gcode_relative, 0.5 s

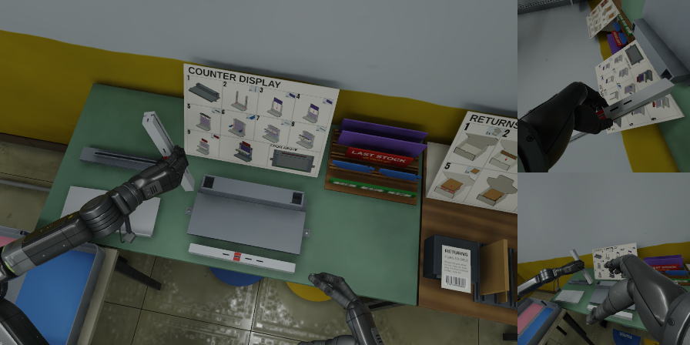R 445 -131 409, -7 86 -51, 96 19 19, 96, tips 15 -12 123, 21 106 124, 4 106 125, -13 107 122, -28 104 102. L 660 293 238, 83 31 -46, -41 90 -14, 18, tips 15 -31 126, 21 -65 127, 4 -64 126, -12 -74 122, -27 -75 109. Base. Camera 372 -50 1163, 35 13 -93, 39 -92 2

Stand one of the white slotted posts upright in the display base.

T1 G91 G1 X0.2 Y-0.3 Z-0.1 A0.1 B-0.1 C0.0 S96.0
T2 G91 G1 X24.1 Y-60.5 Z-13.5 A11.1 B-6.2 C-10.1 S3.3
